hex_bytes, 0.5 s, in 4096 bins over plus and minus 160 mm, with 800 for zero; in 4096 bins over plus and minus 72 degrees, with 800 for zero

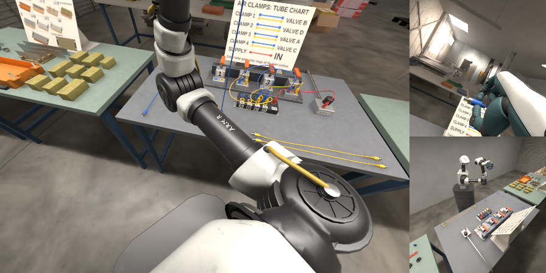R 35 -24 470, -4 66 75, 18 -73 65, 2, tips 18 34 106, 18 57 108, 7 45 62, -10 43 55, -22 42 51. Base. Camera 504, 5 82 58, 100 -6 0

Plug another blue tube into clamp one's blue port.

8FA86D80F8078037ADFFF800800800800800800800800800800800800800800800800800800
